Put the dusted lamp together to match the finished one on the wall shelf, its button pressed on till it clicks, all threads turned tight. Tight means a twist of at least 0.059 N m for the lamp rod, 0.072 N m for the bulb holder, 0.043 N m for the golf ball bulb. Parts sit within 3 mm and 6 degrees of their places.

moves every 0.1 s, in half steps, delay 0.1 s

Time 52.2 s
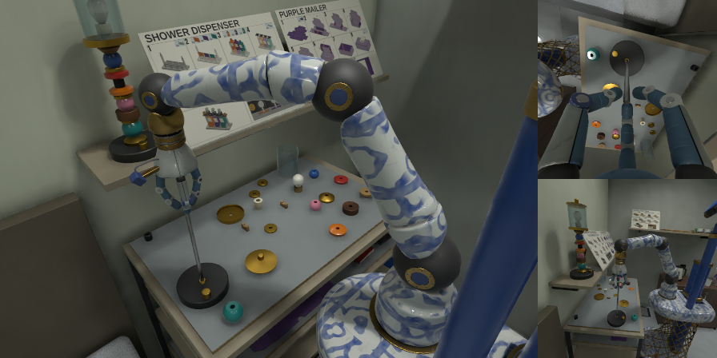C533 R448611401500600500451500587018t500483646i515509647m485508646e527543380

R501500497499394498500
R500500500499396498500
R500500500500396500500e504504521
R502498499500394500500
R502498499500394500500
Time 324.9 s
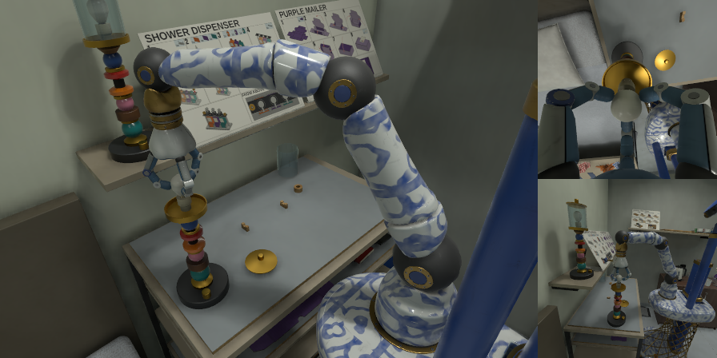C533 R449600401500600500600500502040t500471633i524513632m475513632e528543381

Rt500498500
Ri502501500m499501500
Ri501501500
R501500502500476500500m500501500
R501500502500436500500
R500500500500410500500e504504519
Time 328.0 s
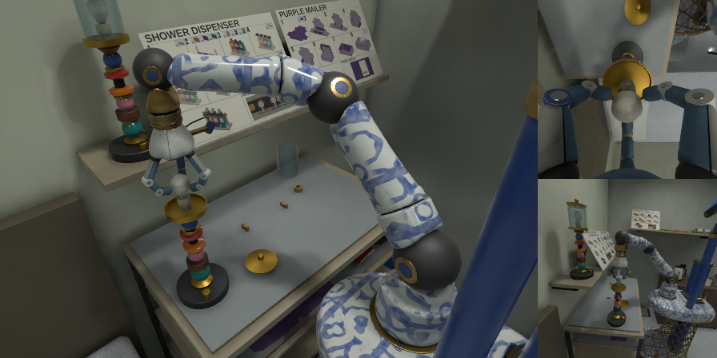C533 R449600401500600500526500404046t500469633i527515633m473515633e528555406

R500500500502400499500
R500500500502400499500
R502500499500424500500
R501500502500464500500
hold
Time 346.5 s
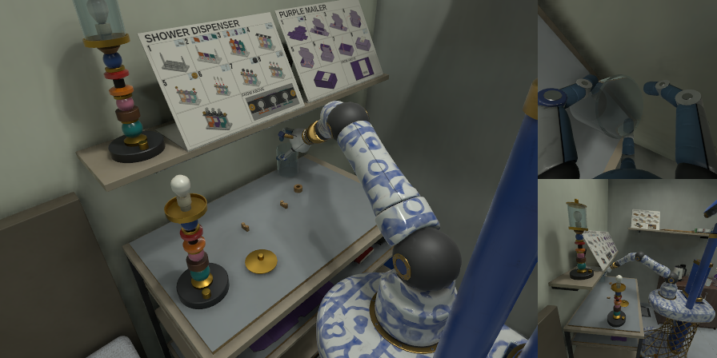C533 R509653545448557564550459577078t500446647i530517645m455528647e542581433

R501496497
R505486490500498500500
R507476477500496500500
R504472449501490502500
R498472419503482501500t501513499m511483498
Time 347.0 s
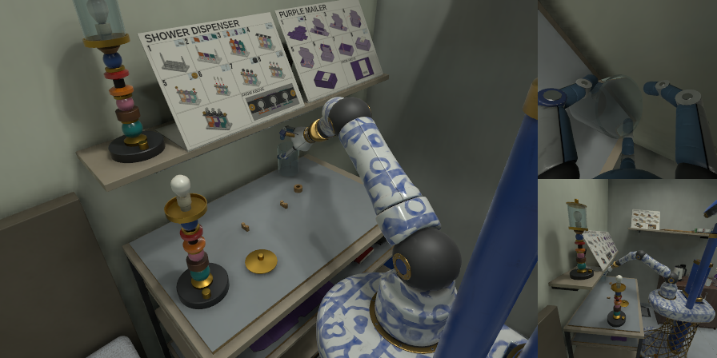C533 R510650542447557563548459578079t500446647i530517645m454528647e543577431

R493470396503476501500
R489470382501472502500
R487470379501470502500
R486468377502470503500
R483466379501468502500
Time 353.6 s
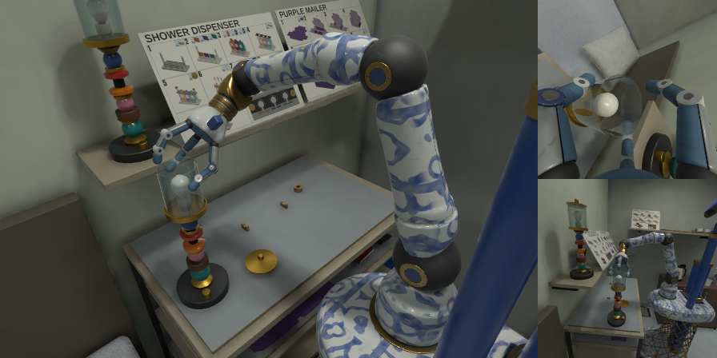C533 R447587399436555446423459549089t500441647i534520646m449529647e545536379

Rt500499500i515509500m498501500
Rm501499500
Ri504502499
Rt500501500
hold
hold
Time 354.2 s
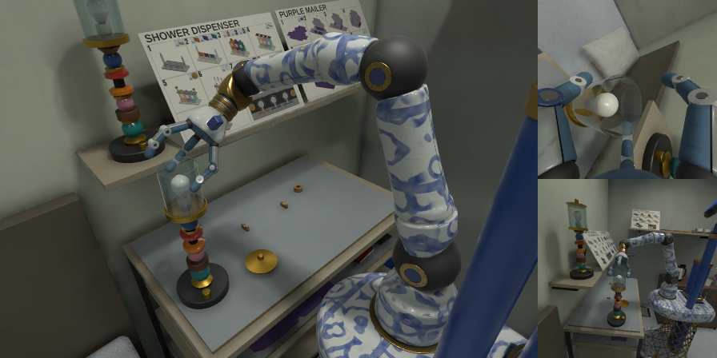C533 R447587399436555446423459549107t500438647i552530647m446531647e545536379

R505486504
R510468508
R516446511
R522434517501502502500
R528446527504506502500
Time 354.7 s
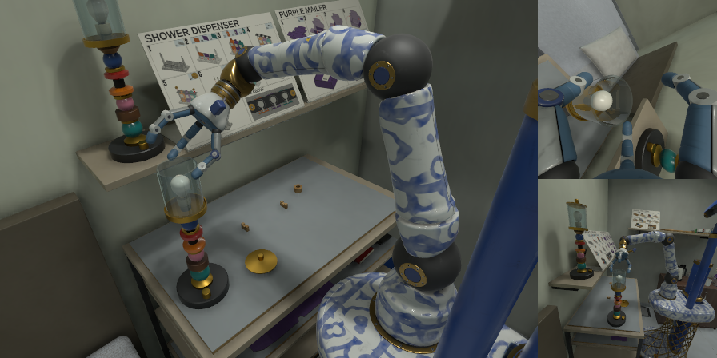C533 R449578401436555446423459549107t500439647i553530646m446531647e546535378

R533470536507512503500t500503500i497498500m502499500
R542502550511520507500t500509500i492496500m507496500
R549534562518528510500t500512500i489494500m510494500
R546562564524530509500i489494500m510494500
R536584560525530506500t500505500i489494497m510494499
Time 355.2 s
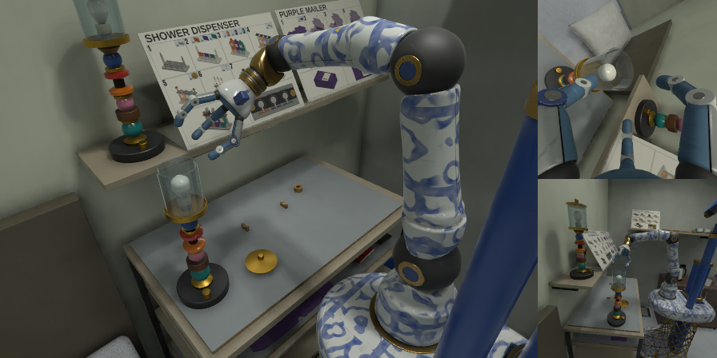C533 R460578415424555465436448557088t500449647i544526646m454526647e555533373

R523598549525528503500t500503500i490494493m511494495
R515604540528526500500t500505500i489494488m511494491
R508608533529524494500t500510494i490494489m511494487
R504610526532524490500t500512490i496497494m510495491
R501606518533522485500t500512487i497498497m503498495
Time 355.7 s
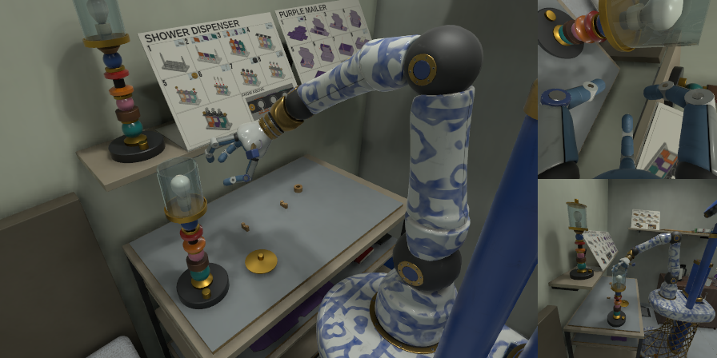C533 R465606428419559499450433555054t500459643i527516634m472516635e558532369

R503602510533520478500t500510491i497498499m503498498
R505590504530518472500t500505500i496498499m501499499
R507578496529516471500t500499505i494496498m504498498
R512572488524514467500t500496501i500500501m501500500
R516566483520512464500t500502496i501501501m500500501
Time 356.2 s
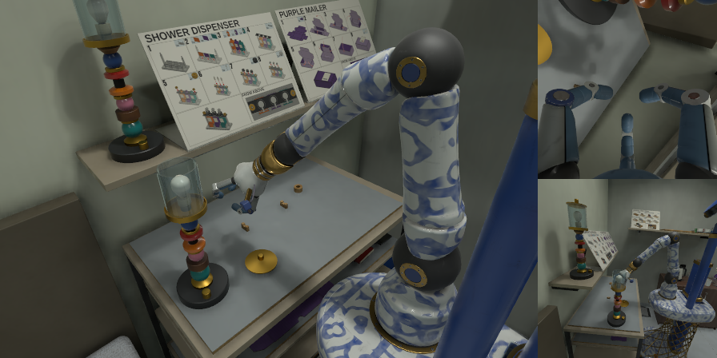C533 R467631431437571530443431544040t500469637i522513632m476514631e554533371

R520562476517508462500e476506515
R524562467510502459500
R532562464505498457500
R535562462500496458500t500501500
R539564464498494459500
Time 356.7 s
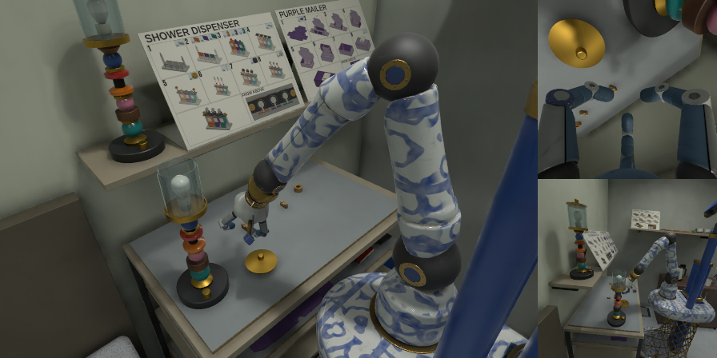C533 R476649423468586540421452539040t500471633i524514633m476514633e547534375

R541564468495490461500
R539560476493488465500
R535552488494490471500
R520542502497494483500
R505532511499498494500
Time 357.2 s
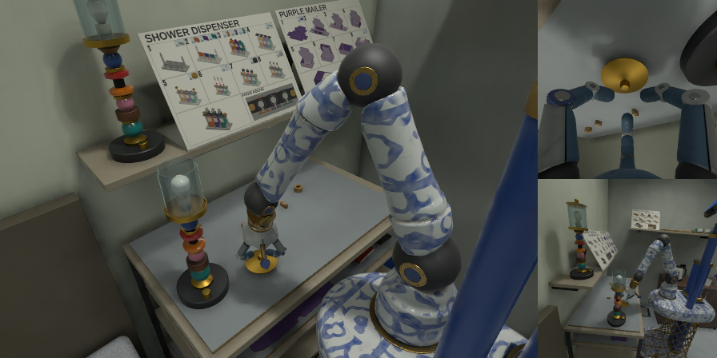C533 R487665417493594534407481533040t500472633i524514633m476514633e538539382

R499516510499500498500
R500504504
hold
hold
R499508503
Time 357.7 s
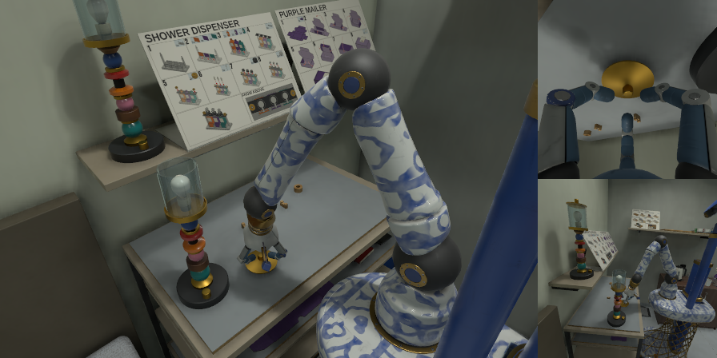C533 R487668419494594534407483532040t500472633i524514633m476514633e534541386

R499518505
R497524507
R498526508
R498524508
R500518507
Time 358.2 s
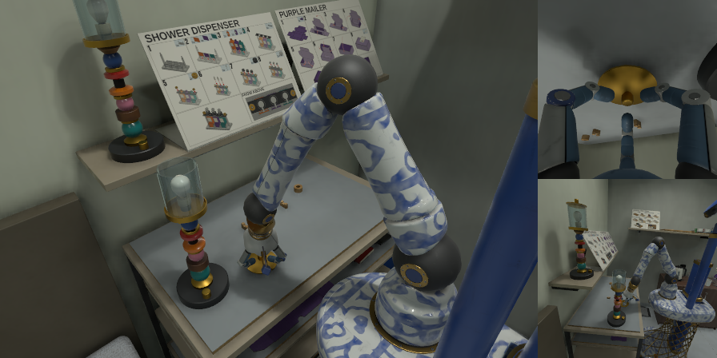C533 R487674420494594534407483533040t500472633i524514633m476514633e530544388

R500508504
R501502502
R500500500
Rt500503500i497498500m503499500
Rt500505500i496497500m504497500
Ri496497500m504497500
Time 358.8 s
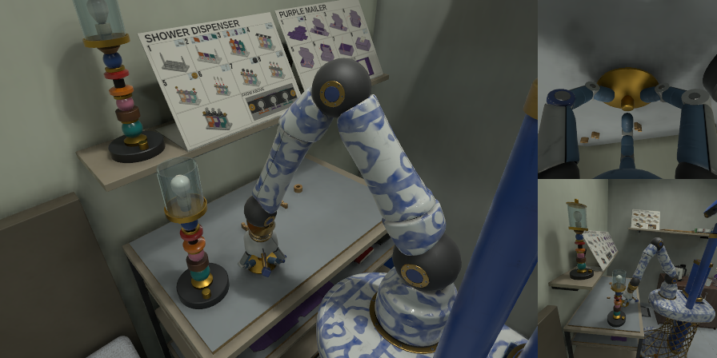C533 R486676421494594534407483532039t500473633i523514633m476514633e528546389

Rt500504500i495497500m504497500
Rt500503500i495497500m505498500
Rt500503500i495497500m505498500
Rt500503500i495497500m505498500
Rt500504500i495497500m504497500
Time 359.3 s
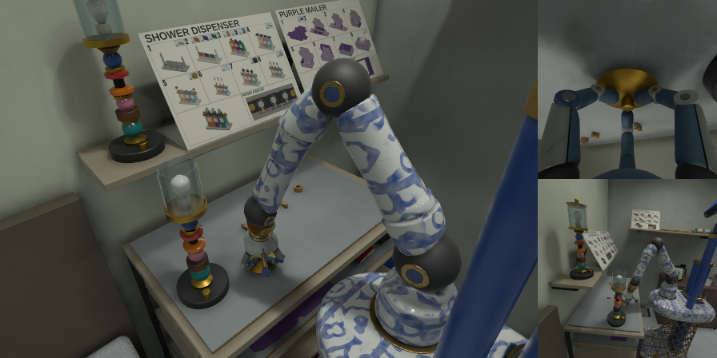C533 R486676421494594534407483532023t500479633i516509633m483510633e528546389

Rt500504500i495497500m504497500
Rt500504500i500500499m500499500
Rt500505500m500500499
Rt500500499i497499498m502499498
Rt500501498i493497497m506497497
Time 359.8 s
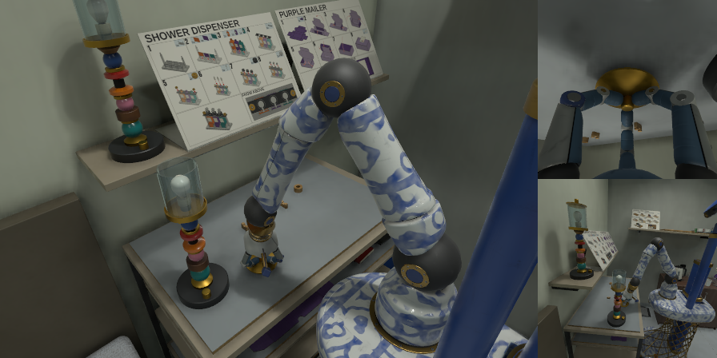C533 R487676421494594534407483532016t500485633i514508633m485508633e528546389

Rt500503497i491495495m509495495
Rt500505497i491495495m509495495
Rm509496495
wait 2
R500484500
R499464498
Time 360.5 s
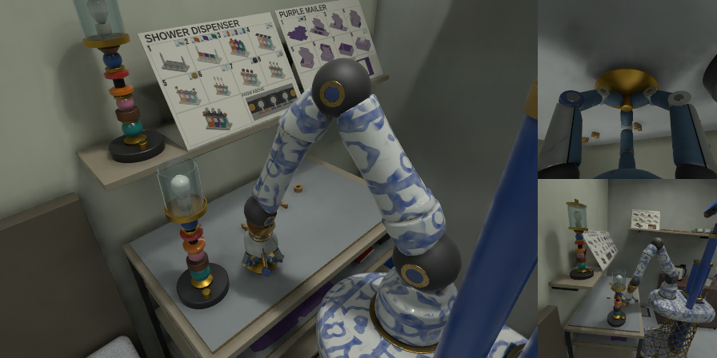C533 R486676421494594534407483532013t500485632i512506632m486507633e528546389

R497438495
R493412492498498501500
R489392490
R487380487498498501500
R486374485
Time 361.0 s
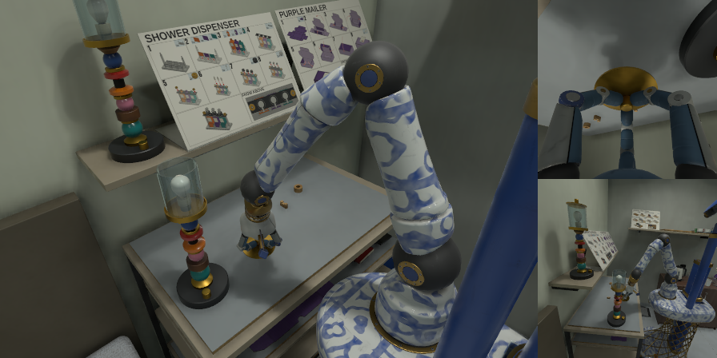C533 R485656420493594533407482532013t500485632i512506633m487507633e542537382

R487374487498498501500
R490374487
R491374489498498501500
R493374488498496501500
R491372489498498501500
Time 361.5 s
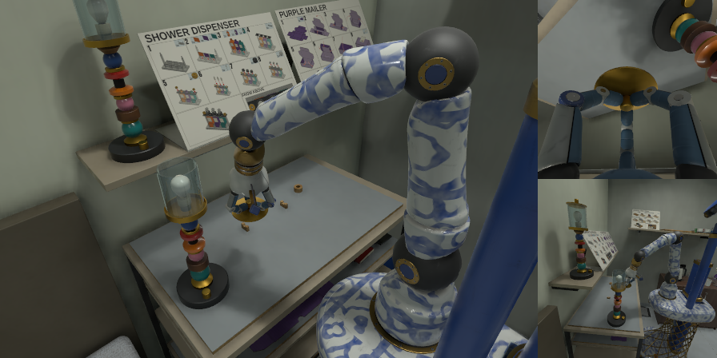C533 R482622416491594532407480530013t500485632i512506633m487507633e556532365

R486374488497498499500
R476378484497498499500
R460384480
R442394474500502500500
R419420470501504497500
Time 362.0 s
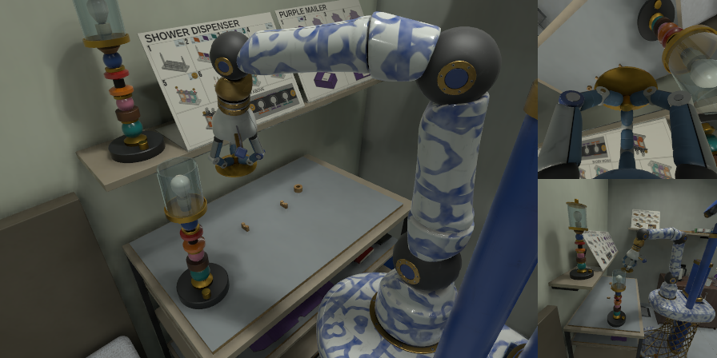C533 R476588411489595530406480528013t500485632i512506633m487507633e558531362

R402448466502506496500
R399476468502506496500
R411500470502506496500
R441514480
R470520490503502501500
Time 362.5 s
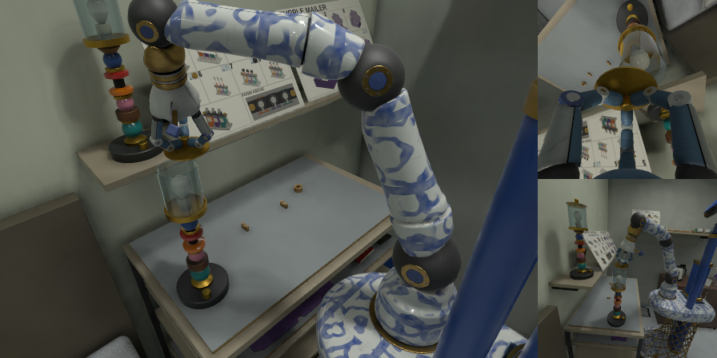C533 R452576403494595531407484532013t500485632i512506633m487507633e534539377

R491512496
R497504499
hold
hold
hold
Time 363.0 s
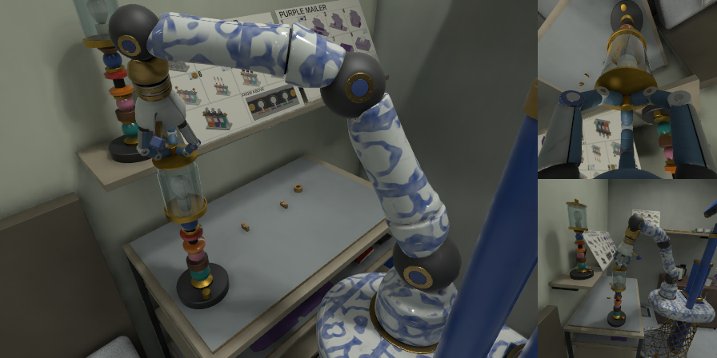C533 R448578402494594533407483533013t500485632i512506633m487507633e530541377

hold
R500500500
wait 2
Rt500505497i492497495m507497496
R500502500498500501500
R500502500496500500500
R502502499496500500500
R502504499496500500500
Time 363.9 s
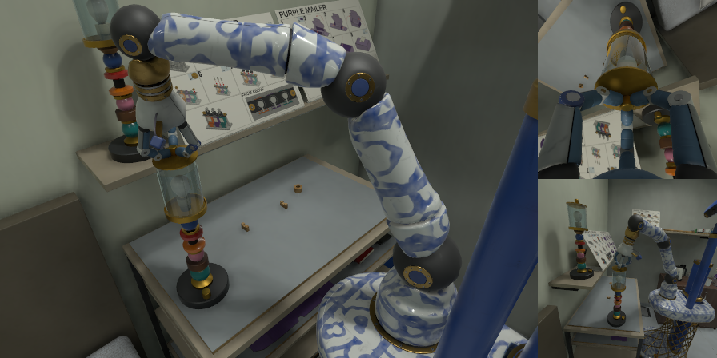C533 R448579401494595531407483533013t500485632i512506633m487507633e530541378

R500504500
R500504500497500502500
R500504500497500502500
R502502499496500500500
R502504499496500500500
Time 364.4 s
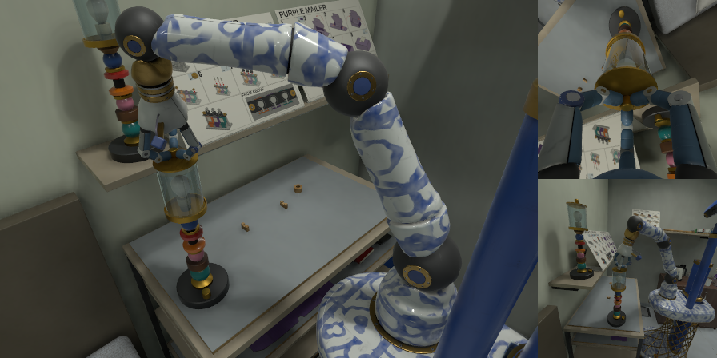C533 R448580401493596528407483534013t500485632i512506633m487507633e531541378

R500504500496500500500
R500504500
R500508500
R502508499
R502506499
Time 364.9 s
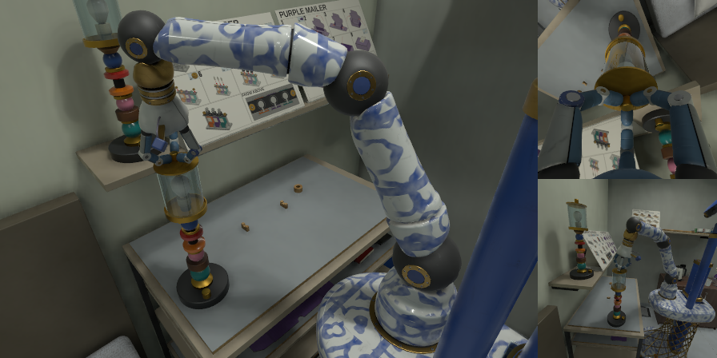C533 R448582401493596525407484534013t500485632i512506633m487507633e532541379

R500508500
R500508500
R500506500
R500498500
hold
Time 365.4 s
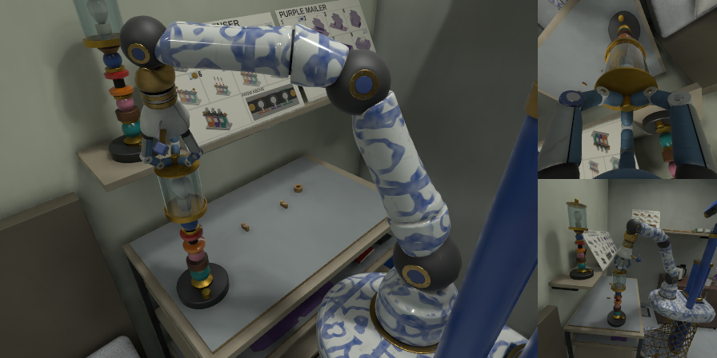C533 R448584401493596525407484534013t500485632i512506633m487507632e532540379

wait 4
Rt500503498i495498497m505498498
Rt500501500i499500500m501500500
Rt500499500i501500500m499500500
R500500500t500498500i501501500m499501500
Rt500498499i501501499m499501499
Rt500497499i502501499m498501499
Rt500497500i503502500m497502500
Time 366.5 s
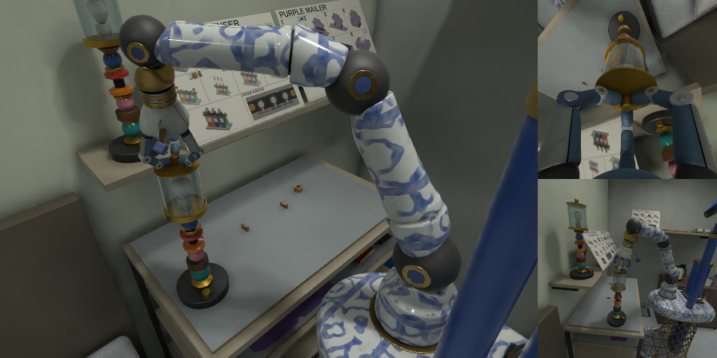C533 R448584401493596525407484534018t500482632i514507633m485508633e532540379

Rt500498500i504502500
Rm499501500
Rt500500501
Rt500496501i504503500m497502500
R500498500
Rm497502500
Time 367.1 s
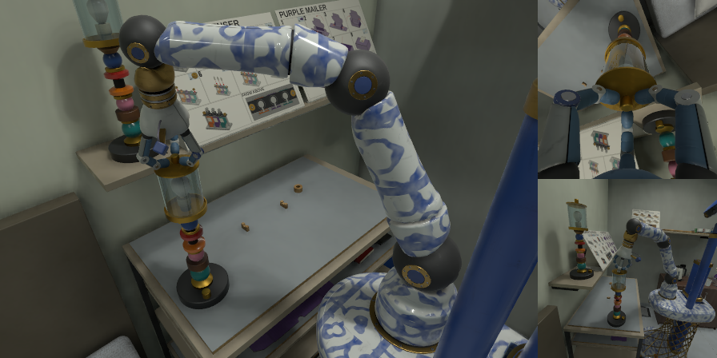C533 R448584401493596525407484534025t500479633i518510633m482510633e532540379

hold
hold
hold
R502482499t500496500i503502500m497502500
R506466499t500491501i508504501m492505501
R527464491497500499500t500489505i511507507m488507507
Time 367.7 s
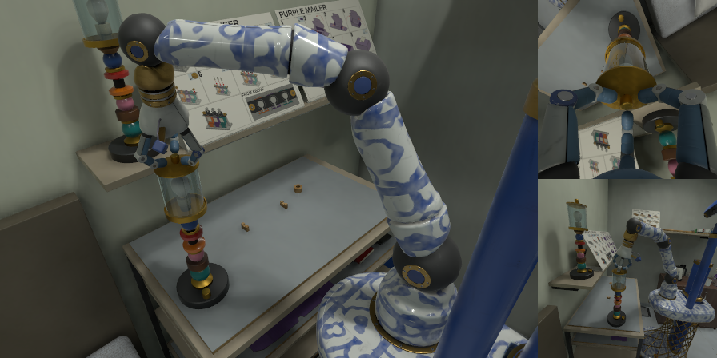C533 R448582401493596525407484534033t500475633i522512633m479512633e532540379

R551466481492500498500t500490506
R582470466488500496500
R601478458485500495500t500497502i502501501
R602484457482500494500t500499501
R592490463482500494500
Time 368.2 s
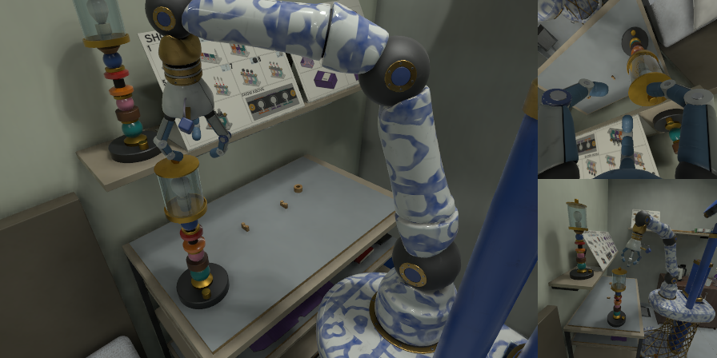C533 R465574394494598518407488535060t500462639i532519640m467519640e546534371

R568496473487500494500
R543496483492500495500
R521498492
hold
hold
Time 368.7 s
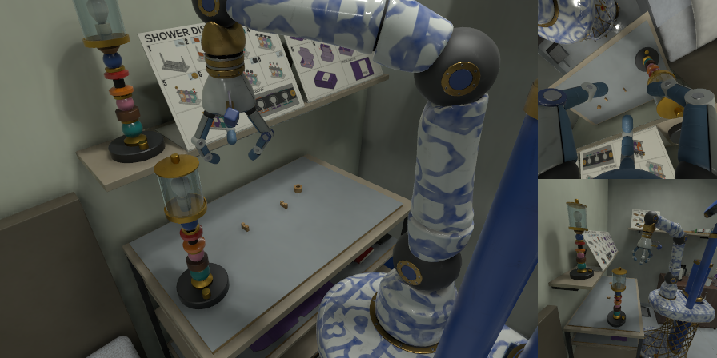C533 R481572387497600509407494536060t500462640i533519639m467519640e559531360

hold
hold
hold
hold
hold
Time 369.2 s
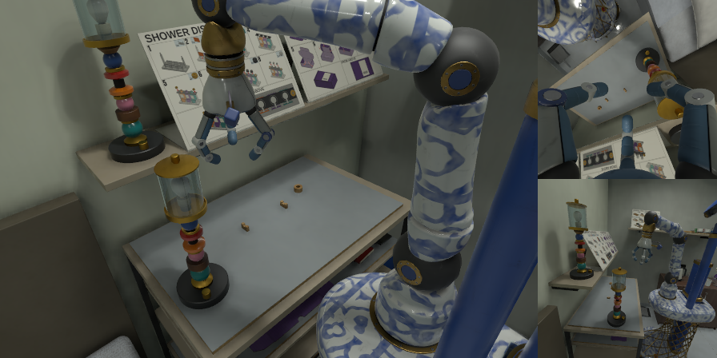C533 R481572387498600508407495536060t500462640i533519639m467519640e558531360

hold
hold
hold
hold
hold
